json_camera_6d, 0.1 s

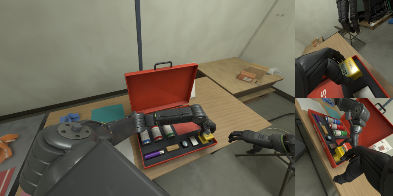R 429 224 457, 0 70 72, -70 -51 50, 60, tips 13 3 105, 18 75 106, 3 76 105, -11 76 102, -23 77 91. L 343 204 569, 9 83 55, -96 22 -18, 51, tips 12 -5 104, 18 -69 105, 3 -69 105, -10 -69 102, -24 -64 92. Base. Head 35 46. Camera 645, 0 -70 -72
{"right": {"position": [0.429, 0.224, 0.457], "rotation": [-0.714, 0.501, -0.488, -0.700, -0.514, 0.496], "gripper": 0.060, "thumb": [0.013, 0.003, 0.105], "index": [0.018, 0.075, 0.106], "middle": [0.003, 0.076, 0.105], "ring": [-0.011, 0.076, 0.102], "little": [-0.023, 0.077, 0.091]}, "left": {"position": [0.343, 0.204, 0.569], "rotation": [0.273, 0.514, -0.813, -0.958, 0.222, -0.181], "gripper": 0.051, "thumb": [0.012, -0.005, 0.104], "index": [0.018, -0.069, 0.105], "middle": [0.003, -0.069, 0.105], "ring": [-0.010, -0.069, 0.102], "little": [-0.024, -0.064, 0.092]}, "base": [0.000, 0.000, 0.000], "head": [0.618, 0.798]}

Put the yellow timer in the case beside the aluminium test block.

{"right": {"position": [0.429, 0.223, 0.457], "rotation": [-0.714, 0.502, -0.488, -0.700, -0.513, 0.497], "gripper": 0.060, "thumb": [0.013, 0.004, 0.105], "index": [0.017, 0.075, 0.106], "middle": [0.004, 0.075, 0.105], "ring": [-0.011, 0.077, 0.102], "little": [-0.023, 0.077, 0.091]}, "left": {"position": [0.355, 0.220, 0.586], "rotation": [0.273, 0.517, -0.811, -0.958, 0.227, -0.177], "gripper": 0.037, "thumb": [0.012, -0.022, 0.103], "index": [0.018, -0.060, 0.104], "middle": [0.003, -0.063, 0.104], "ring": [-0.010, -0.067, 0.102], "little": [-0.023, -0.065, 0.092]}, "base": [0.000, 0.000, 0.000], "head": [0.617, 0.798]}
